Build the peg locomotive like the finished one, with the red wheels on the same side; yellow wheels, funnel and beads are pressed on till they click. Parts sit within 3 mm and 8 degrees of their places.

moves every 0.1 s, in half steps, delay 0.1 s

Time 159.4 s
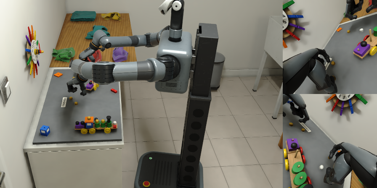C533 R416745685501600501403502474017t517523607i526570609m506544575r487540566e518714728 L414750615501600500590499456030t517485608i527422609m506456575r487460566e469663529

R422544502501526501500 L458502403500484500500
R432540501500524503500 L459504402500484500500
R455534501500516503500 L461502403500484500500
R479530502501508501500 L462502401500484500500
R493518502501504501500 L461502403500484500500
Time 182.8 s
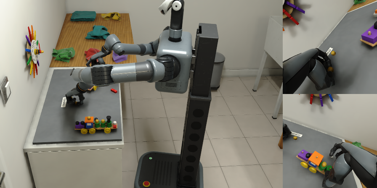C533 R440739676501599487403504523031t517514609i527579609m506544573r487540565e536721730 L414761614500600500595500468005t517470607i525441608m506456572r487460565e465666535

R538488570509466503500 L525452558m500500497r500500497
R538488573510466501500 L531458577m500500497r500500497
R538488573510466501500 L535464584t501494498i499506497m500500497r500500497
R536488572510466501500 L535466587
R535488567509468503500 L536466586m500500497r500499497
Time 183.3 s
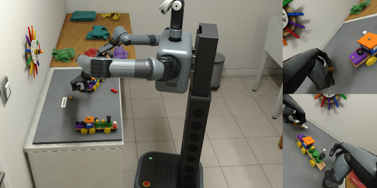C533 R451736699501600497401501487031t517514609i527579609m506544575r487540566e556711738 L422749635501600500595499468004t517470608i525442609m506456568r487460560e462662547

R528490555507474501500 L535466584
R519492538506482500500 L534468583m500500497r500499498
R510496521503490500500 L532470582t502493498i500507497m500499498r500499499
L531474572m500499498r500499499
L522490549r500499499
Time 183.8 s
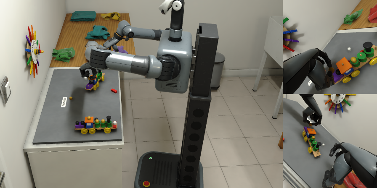C533 R456735708500600500404500473031t517514609i527579609m506544575r487540566e563708738 L430741655501600500595499468004t517469608i525442609m506455564r487458557e460660565

L512506528
L504508513
hold
hold
hold
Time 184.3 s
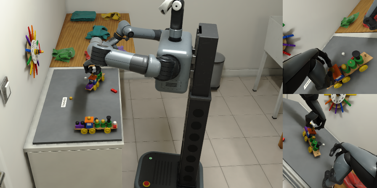C533 R456734708501600500404501473031t517514609i527579609m506544575r487540566e563708738 L432741661501600500595499468004t517469608i525443609m506455563r486457556e460661569

L499502499
L496506499
L497510500
L499512501
L500510500
L500508500
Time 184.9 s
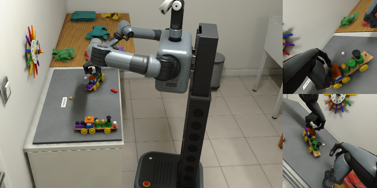C533 R456735708501600500404501473031t517514609i527579609m506544575r487540566e563708738 L432743661501600500595499468004t517469608i525443609m506455563r486457556e460663570

hold
hold
hold
L497480500
L487464504
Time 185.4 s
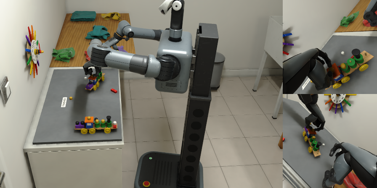C533 R456735708501600500404501473031t517514609i527579609m506544575r487540566e563708738 L431743661501600500595499468004t517469608i525443609m506455563r486457556e460662569

L459468513
L434484522
L423508528
L427528526
L446544518
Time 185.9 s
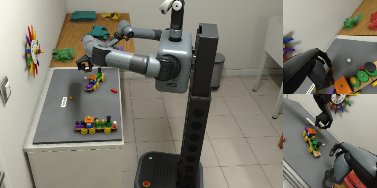C533 R456735708501600500404501473031t517514609i527579609m506544575r487540566e563708738 L415741667501600499595499468004t517469608i525443609m506455563r486457556e460667576

L469556509
L486564503
L496564501
L499552501
L500538500
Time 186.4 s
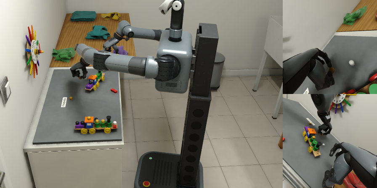C533 R456734708501600500404501473031t517514609i527579609m506544575r487540566e563708738 L411756668501600500595499468004t517469608i525443609m506455563r486457556e461676581

L501520499
hold
hold
hold
L497506497507500493500
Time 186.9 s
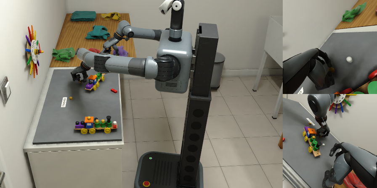C533 R456734708501600500404501473031t517514609i527579609m506544575r487540566e563708738 L411759668500600500595500468004t517469608i525443609m506455563r486457556e461678581

L494514494514500483500
L493516493515500481500
L494514494514500486500
L497510497508500491500
L501508499
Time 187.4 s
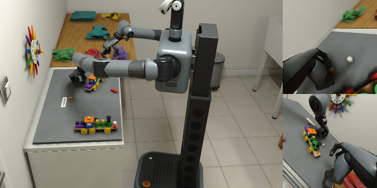C533 R456734708501600500404501473031t517514609i527579609m506544575r487540566e563708738 L410763667513598511594491468004t517469608i525443609m506455563r486457556e461684576

L501504501501500499500
hold
hold
Lt502495498i499505497
Lt501498499i500502499
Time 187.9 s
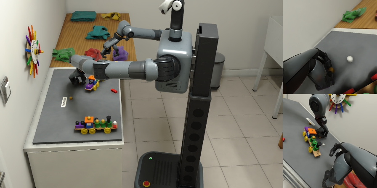C533 R456734708501600500404501473031t517514609i527579609m506544575r487540566e563708738 L410763667514598512594491468004t517469608i525443609m506455563r486457556e461684576

Lt500501500i500499500
Li500498500
Lt500502500i500497500
Lt500503500i500497500
Lt500506500i501493500m500500502r500501502
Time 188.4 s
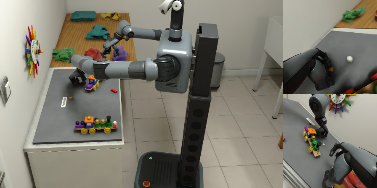C533 R456735708501600500404501473031t517514609i527579609m506544575r487540566e563708738 L410764667514598512594491468007t517471608i525440609m506455563r486457556e461684576

Lt500508501i501490500m500501506r500501505
Lt501504500i501492500m500502507r500501505
Lm500501507r500501506
L501496499499500501500m500500506r500501505
L503484500494500509500r500501504
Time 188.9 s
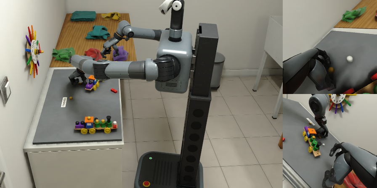C533 R456734708501600500404501473031t517514609i527579609m506544575r487540566e563708738 L410764667514598512594491468017t517477608i526430609m506457571r487459563e461684576

L504472501487500516500
L506474503485500519500r500500501
L506484503486500517500r500500501
L501492501490498510500
hold
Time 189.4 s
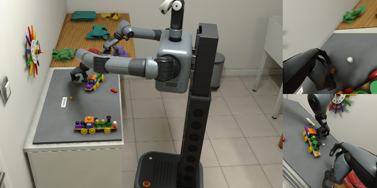C533 R456735708501600500404501473031t517514609i527579609m506544575r487540566e563708738 L411759667500600500595500469017t518477608i526430609m506456574r487460567e461677581

L500500500500500500500m500500501
hold
L500502500t500497500i500503500
L500516500t500495500i500505500
L500530500
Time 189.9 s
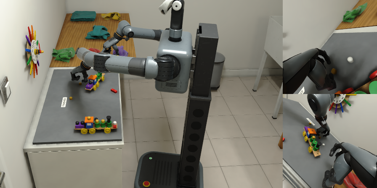C533 R456734708501600500404501473031t517514609i527579609m506544575r487540566e563708738 L410759667500600500595500469015t518476608i526432609m506456575r487460567e461678581

L500528500500502500500i500505500
L500518500i500505500
Lt500499500i500505500
L500502500t500498500i500505500
Lt500497500i500505500
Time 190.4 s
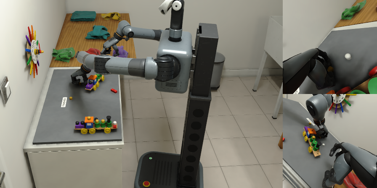C533 R456734708501600500404501473031t517514609i527579609m506544575r487540566e563708738 L411764667500600500595500468007t518472608i525439609m506456575r487460567e461680582

Lt500501499i500501499
Lt500498498i500502498m500500499r500500499
L501498499t501496498i500504497m500500497r500500497
L501480499t501494498i500505498
L500456500m500500497r500500497
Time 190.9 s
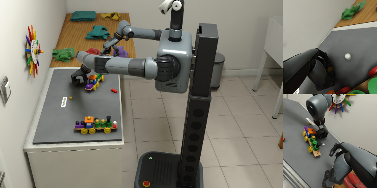C533 R456735708501600500404501473031t517514609i527579609m506544575r487540566e563708738 L411763667500600500595500468005t518471607i525442608m506456573r487460564e461679581

L503434500t501494498i500506498m500500497r500500497
L511422503m500500497r500500497
L534426511t501494498m500500497r500500497
L558440520t501493498i500506497m500500497r500500497
L578462529
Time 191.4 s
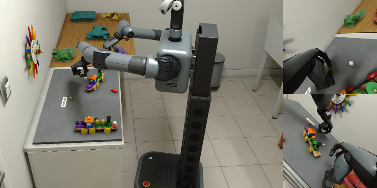C533 R456735708501600500404501473031t517514609i527579609m506544575r487540566e563708738 L416746669500600501595500468004t517470607i525443609m506456569r487460560e461668579

L585482533m500500497r500499498
L582498530
L571506525m500500497r500499498
L545516516
L520526505
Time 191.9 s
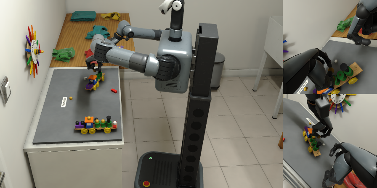C533 R456734708501600500404501473031t517514609i527579609m506544575r487540566e563708738 L437744677500600500595500468004t517469608i525443609m506456564r487459557e463664585

L506518500m500499499r500499499
hold
L500500500
hold
L500502500
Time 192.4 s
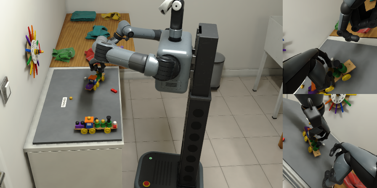C533 R456734708501600500404501473031t517514609i527579609m506544575r487540566e563708738 L438746677500600500595500468004t517469608i525443609m506455563r486458556e463666586

L499504501
L497508503500498500500
L499510501
L499512499500500500500
L499510499
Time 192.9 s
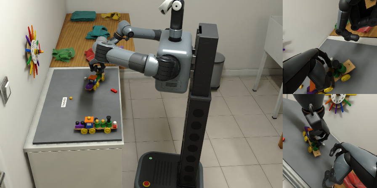C533 R456735708501600500404501473031t517514609i527579609m506544575r487540566e563708738 L437748678500600500595500469004t517469608i525443609m506455563r486458556e463667586

L500506500
hold
hold
hold
L501506499t502486494i499513492m500500502r500500502
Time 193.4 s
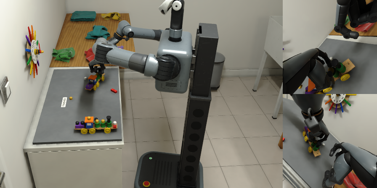C533 R456735708501600500404501473031t517514609i527579609m506544575r487540566e563708738 L437749678500600500595500469004t517469608i525443609m506455563r486458556e463667587

L501512499t504476487i498521484
L500516500t506470481i498526478m500500501
L500522500i498527478r500500499
L499528499t507469481m500500499
L499530499t506470481
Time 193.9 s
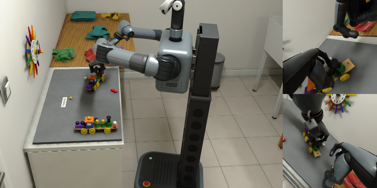C533 R456734708500600500404500473031t517514609i527579609m506544575r487540566e563708738 L437750678500600501595500469004t517469607i525442609m506455565r486458557e463668587

L499532496m500500499
L497530497
L497522497
L497514497
L499508499
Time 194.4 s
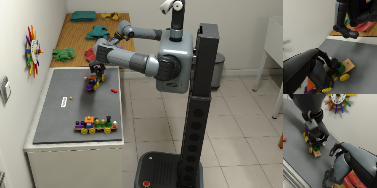C533 R456734708500600500404500473031t517514609i527579609m506544575r487540566e563708738 L437750678500600501595500469004t516469607i525442609m506455564r486458557e463668587

L499502499
hold
L499502499
hold
hold
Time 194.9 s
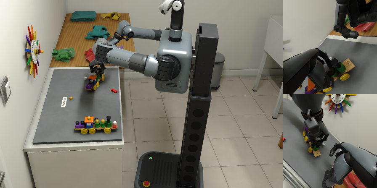C533 R456734708500600500404501473031t517514609i527579609m506544575r487540566e563708738 L437750678500600500595500469003t516468608i525442610m506455564r486458557e463668587

Rt500501499i500499499 L500502500t504476486i498523483
L500500500t501491496i499509495
Lt500501500i500499500
Li500498500
Lt500502500i500497500
L500496500t500503500i500497500
L499478499t500506500i500494500m500500502r500501502
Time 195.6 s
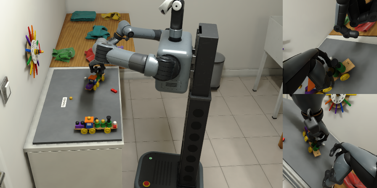C533 R456734708501600500404501473029t517515608i527578609m506544575r487540566e563708738 L437750678500600500595500469006t516470608i525440610m506455564r486458557e463667587

R500500497501502501500 L500456492t501508500i501490500m500501505r500501505
R504496482501510501500 L502446466500502500500t501506500m500500506r500502506
R508496463500518500500 L506450439t501503500m500500506r500501506
R511508446501528499500 L507476415500504500500m500500506r500501505
R509520442500532500500e487524490 L507506407500506500500t500499500
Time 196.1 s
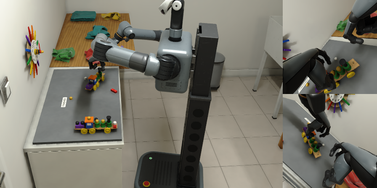C533 R457735701501600501401501486029t517515608i527578609m506544575r487540566e562709738 L439739666500600500594500467018t517478608i526430610m506456572r487460564e461659573

R505516460500524503500e482590452 L505516429m500500503r500500502
R501510479501514501500e470648401 L502510460
R505510483500510497500e463644377 L503506477
R507510482500508497500e470594399 L503506477499502499500
R505508480501508499500e481556428 L503506475
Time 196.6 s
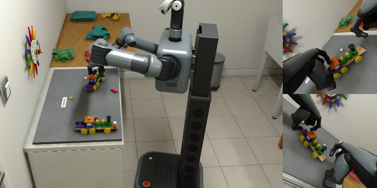C533 R459738693500600500400500501029t517515608i527578609m506544575r487540566e556738715 L440741654500600500594500465018t517477608i526430610m506456575r487460566e461657562

R504508482501508499500e487538445 L501506473
R503508483500510500500e490528453 L501506476
R503508483500510500500e491524455 L501506473500502500500
R507514465500518500500e494524449 L505512446500504500500
R509522442501530499500e498520453 L507520415500504500500
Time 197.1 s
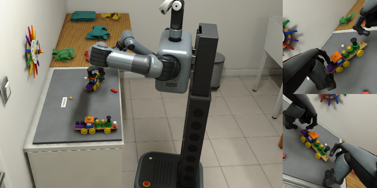C533 R460740687500600500401500513029t517515608i527578609m506544575r487540566e554746701 L440744645500600500593500463018t517477608i526430610m506456575r487460566e462657554

R512526431501536499500e498514462 L509522397500504500500
R512526431500536500500e495512468 L509522397499504499500
R513528435500536500500 L509524399499504499500
R512528436500536500500e491514446 L507524401499506499500
R512528433500536500500e491514438 L507522401500506500500
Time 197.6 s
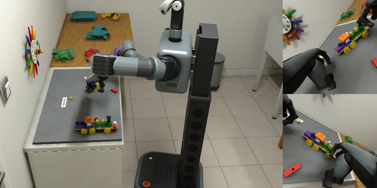C533 R463747670500600501410500543029t517515608i527578609m506544575r487540566e553750689 L443749619501600500591499459018t517477608i526430610m506456575r487460566e471656529

R513526432501536499500 L507522398500504500500
R513526435501536499500 L510524398499504499500
R511526438500536500500e494504435 L509524399499506499500
R508528452500526500500e504502445 L506522405
R507528470500516500500 L507520412500504500500
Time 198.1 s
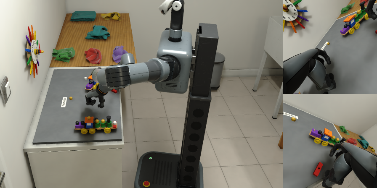C533 R467754651500600501430499572029t517515608i527578609m506544575r487540566e551752673 L446756589501600500589499455018t517477608i526430610m506456575r487460566e489656508

R504520487 L506516431
R501508499499502499500 L504510453
L501506476499502499500
R499500501500500500500
hold
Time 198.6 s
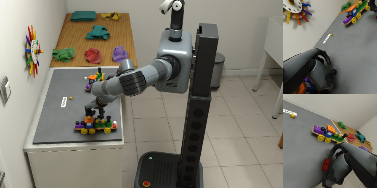C533 R467757650500600501433500574029t517515608i527578609m506544575r487540566e552752672 L447759577501600500588499453018t517477608i526430610m506456575r487460566e498656502

hold
R500514500
R500528500
R500528500
R500520500497500500500
